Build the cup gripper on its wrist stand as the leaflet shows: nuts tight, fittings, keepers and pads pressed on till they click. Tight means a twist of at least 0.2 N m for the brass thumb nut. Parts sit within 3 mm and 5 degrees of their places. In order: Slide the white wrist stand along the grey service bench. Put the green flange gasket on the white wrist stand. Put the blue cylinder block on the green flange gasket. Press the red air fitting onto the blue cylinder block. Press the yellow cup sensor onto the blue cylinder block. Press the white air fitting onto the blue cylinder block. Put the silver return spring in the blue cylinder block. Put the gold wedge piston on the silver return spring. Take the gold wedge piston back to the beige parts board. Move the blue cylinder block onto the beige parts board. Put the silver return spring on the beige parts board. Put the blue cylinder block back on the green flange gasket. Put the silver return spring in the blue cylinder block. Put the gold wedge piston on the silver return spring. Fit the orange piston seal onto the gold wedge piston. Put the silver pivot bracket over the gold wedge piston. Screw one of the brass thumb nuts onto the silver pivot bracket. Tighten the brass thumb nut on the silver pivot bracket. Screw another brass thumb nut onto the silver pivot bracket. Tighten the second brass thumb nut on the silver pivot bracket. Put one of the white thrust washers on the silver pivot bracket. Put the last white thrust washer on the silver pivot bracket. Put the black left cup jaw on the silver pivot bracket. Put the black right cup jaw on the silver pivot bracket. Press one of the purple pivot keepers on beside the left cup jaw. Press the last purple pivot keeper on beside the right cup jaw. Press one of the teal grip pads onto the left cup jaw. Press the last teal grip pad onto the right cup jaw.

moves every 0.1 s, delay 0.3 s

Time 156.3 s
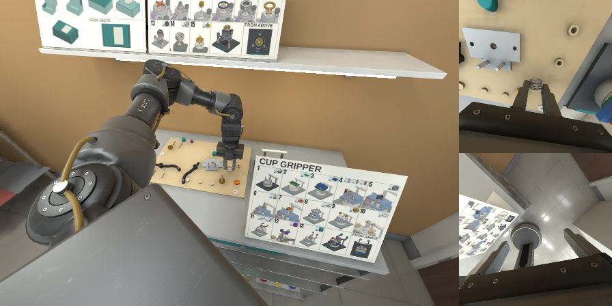C544 R633567269500600500572500430110e623496209 L499649381497599488599501484025e450549377 E544544

L500501500
L500501500500500500514
hold
L500500500
hold
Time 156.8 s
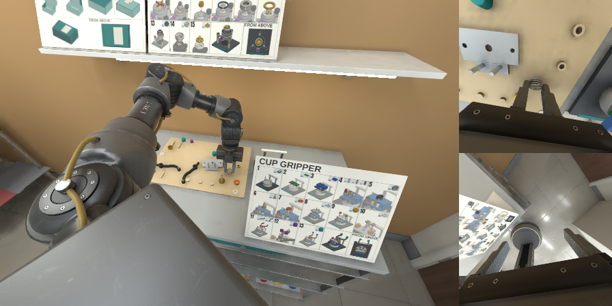C544 R633567269500600500572500430110e623496209 L499651381498599488599500484025e451550377 E544544

hold
hold
L500500501503500499500
L500501503506500499500
L500501503508500499500
L500501503508500499500
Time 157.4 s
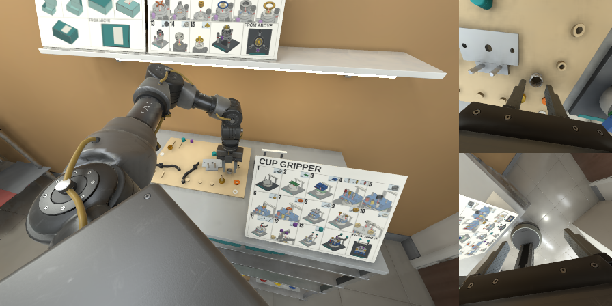C544 R633567269500600500572500430110e623496209 L499652381498599488599500484039e450550377 E544544

L500503502505500499500
L500504502
L500503501501500500500
L500501501
hold
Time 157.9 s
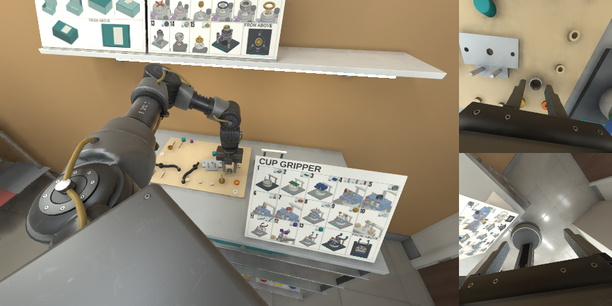C544 R633567269500600500572500430110e623496209 L499653383500600499599500484039e449551377 E544544

hold
L499500499500500500461
hold
L500500500
hold
hold
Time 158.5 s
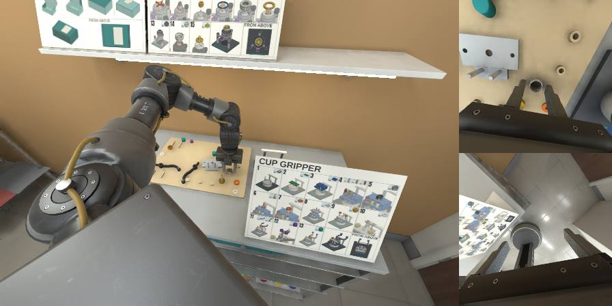C544 R633567269500600500572500430110e623496209 L499653383499600500599501484037e449551377 E544544

hold
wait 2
L503490499
L507480497501500499500
L519473492503500499500
L530470487505500499500e522481500
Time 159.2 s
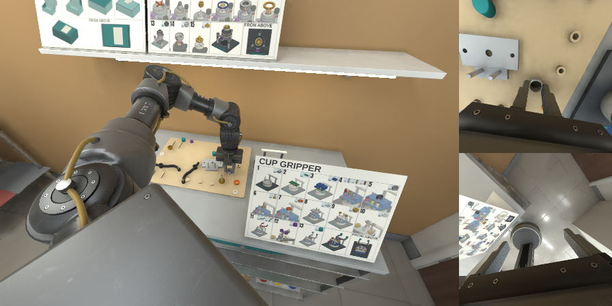C544 R633567269500600500572500430110e623496208 L500652383499600500599501484025e449550377 E544544

L539468485505500500500e534477499
L544467485505500499500
L545467485504500499500
L545468487503501500500
L543474490502500500500
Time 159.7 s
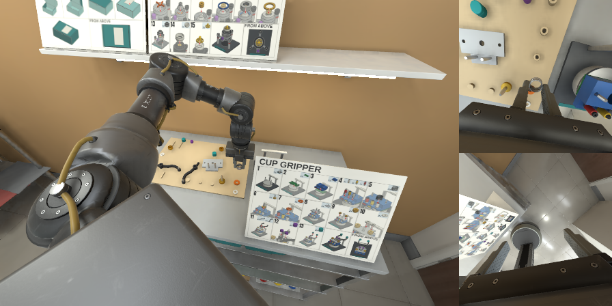C544 R633567269500600500572500430110e623496209 L513639378501600507599500484025e456543377 E544544

L542482494
L543493500499500500500
L542504505496501501500
L533513509493500501500
L523515510492500501500
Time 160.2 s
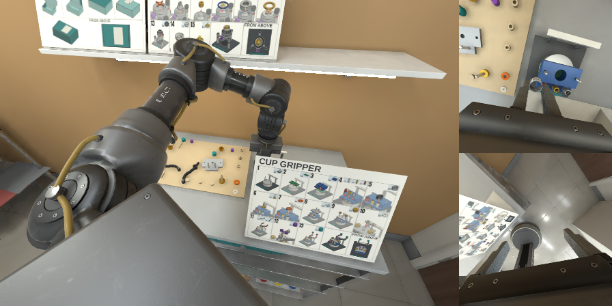C544 R633567269500600500572500430110e623496209 L537626373502599510599500484025e480535372 E544544

L512514508494500500500
L504510504
L501505501
hold
hold
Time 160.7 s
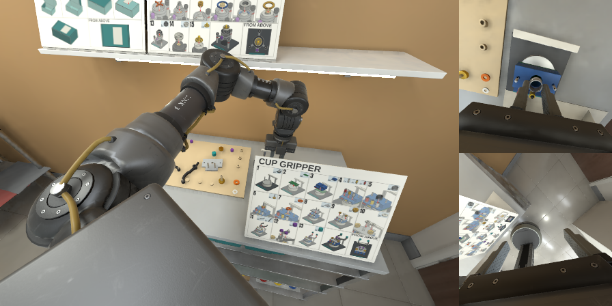C544 R633567269500600500572500430110e623496208 L548632376500600500599500483025e491540369 E544544

hold
hold
L499500499
L498501498
L499502498
L500502499
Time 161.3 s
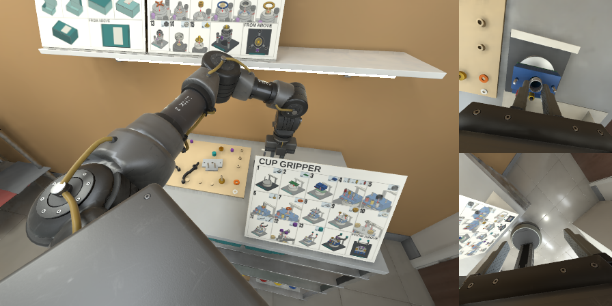C544 R633567269500600500572500430110e623496208 L548632376500600500599500483025e491541369 E544544

hold
hold
hold
L499501500
L499503500
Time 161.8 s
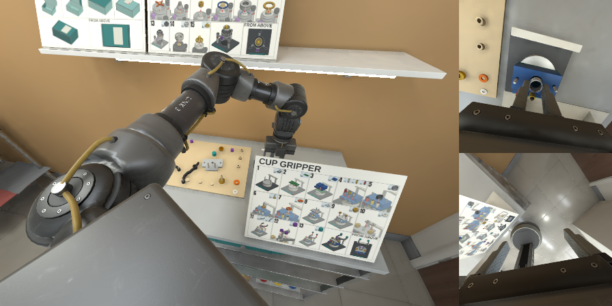C544 R633567269500600500572500430110e623496208 L548633376500600500599500483025e491541369 E544544

L500504500
L500504500
L500504500
L500504500
L500503500
hold
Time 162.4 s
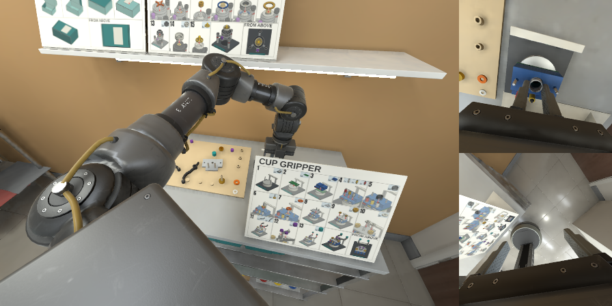C544 R633567269500600500572500430110e623496208 L548635376500600500599500483025e491542369 E544544

hold
hold
L500500500500500500514
L500500500500500500511
hold
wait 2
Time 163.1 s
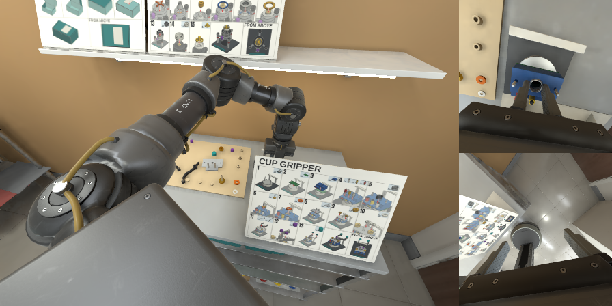C544 R633567269500600500572500430110e623496209 L548636376500600500599500483026e492543369 E544544

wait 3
L498491499
L494482499e493485501
L483479498
L470483496
L456489495
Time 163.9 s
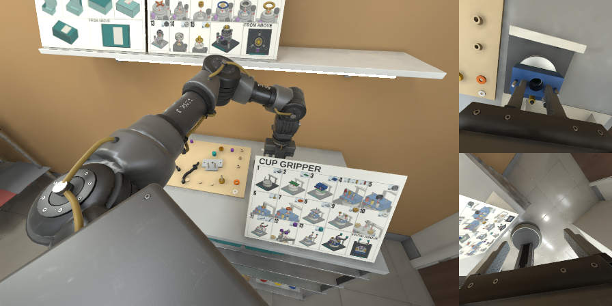C544 R633567269500600500572500430110e623496208 L547634375500600500599500483036e490540369 E544544

L448495495
L445505494
L446513494
L447518493
L448519493500500501486e454510503
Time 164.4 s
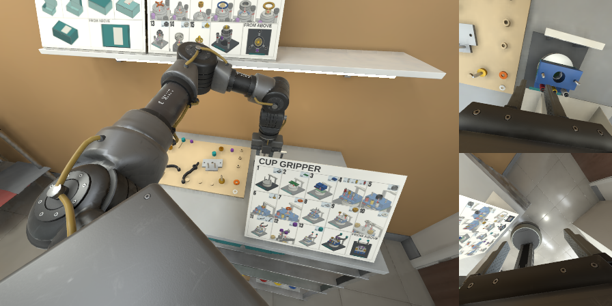C544 R633567269500600500572500430110e623496209 L528628374501600500599500483036e469537375 E544544

L449518493e456509500
L452517494e457509498
L461514495
L472510497
L483506498
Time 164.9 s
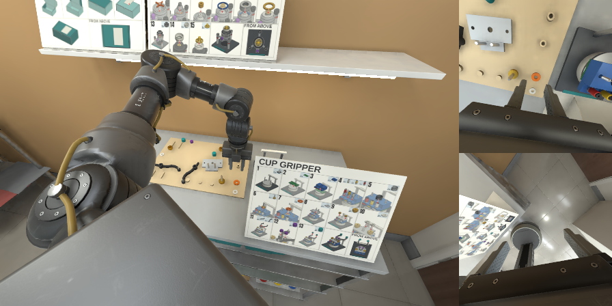C544 R633567269500600500572500430110e623496208 L504636371500600501599500483033e450542376 E544544

L491503499
L496501499
hold
hold
hold
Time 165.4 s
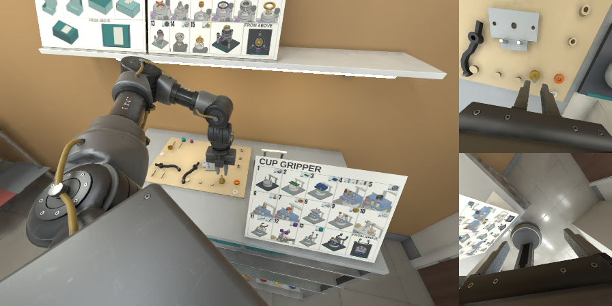C544 R633567269500600500572500430110e623496208 L491641370500600500599500483022e437545375 E544544

L500508501
L500516501
L500520500
L500519500
L500514500
